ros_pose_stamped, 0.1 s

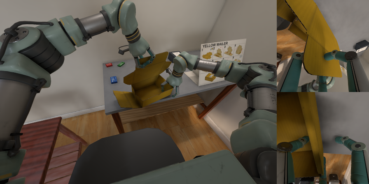R 499 -343 26, 6 1 -100, -38 -92 -3, 77, tips 0 -49 147, 39 23 146, -39 23 146. L 532 -165 241, 8 -43 -90, 99 16 1, 1, tips 0 12 131, 6 -4 130, -5 -4 129. Base. Camera 103 -21 504, 67 -15 -73, -22 -97 0
right_pose: {position: {x: 0.4994, y: -0.3430, z: 0.0264}, orientation: {x: -0.981, y: 0.194, z: -0.028, w: 0.009}}
right_gripper: {position: 0.0771}
right_thumb: {thumb_x: 0.0000, thumb_y: -0.0486, thumb_z: 0.1466}
right_index: {index_x: 0.0392, index_y: 0.0229, index_z: 0.1462}
right_middle: {middle_x: -0.0393, middle_y: 0.0229, middle_z: 0.1464}
left_pose: {position: {x: 0.5324, y: -0.1647, z: 0.2409}, orientation: {x: 0.631, y: 0.743, z: -0.143, w: 0.173}}
left_gripper: {position: 0.0012}
left_thumb: {thumb_x: 0.0000, thumb_y: 0.0118, thumb_z: 0.1306}
left_index: {index_x: 0.0060, index_y: -0.0038, index_z: 0.1296}
left_middle: {middle_x: -0.0054, middle_y: -0.0042, middle_z: 0.1293}
base: {forward: 0.0000, left: 0.0000, turn_left: 0.000}

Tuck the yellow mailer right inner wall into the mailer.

right_pose: {position: {x: 0.5037, y: -0.3436, z: 0.0247}, orientation: {x: -0.994, y: 0.099, z: -0.035, w: 0.007}}
right_gripper: {position: 0.0829}
right_thumb: {thumb_x: 0.0000, thumb_y: -0.0526, thumb_z: 0.1476}
right_index: {index_x: 0.0422, index_y: 0.0249, index_z: 0.1462}
right_middle: {middle_x: -0.0423, middle_y: 0.0249, middle_z: 0.1464}
left_pose: {position: {x: 0.5320, y: -0.1627, z: 0.2374}, orientation: {x: 0.630, y: 0.744, z: -0.146, w: 0.170}}
left_gripper: {position: 0.0043}
left_thumb: {thumb_x: 0.0000, thumb_y: -0.0033, thumb_z: 0.1186}
left_index: {index_x: -0.0119, index_y: 0.0072, index_z: 0.1115}
left_middle: {middle_x: 0.0114, middle_y: 0.0066, middle_z: 0.1124}
